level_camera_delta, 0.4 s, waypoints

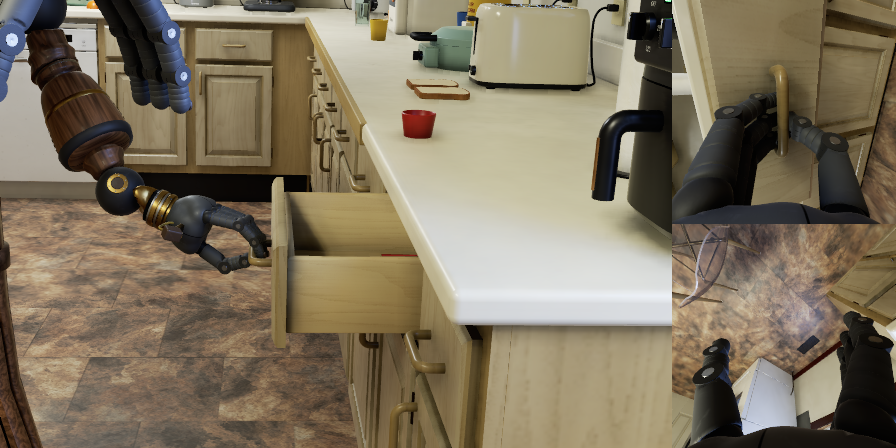R -180 109 673, 0 100 0, 66 0 75, 126, tips 0 -75 145, 23 74 147, 0 74 147, -23 74 147. L -106 454 1374, 92 34 -18, -34 94 6, 0, tips 0 7 143, 23 -10 146, 0 -4 147, -23 3 143. Camera 500, 1 28 96, 100 -3 0

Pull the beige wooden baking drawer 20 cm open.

R499500500500500500500 L493498500501501500500t500503500i500497500m500498500r500497500
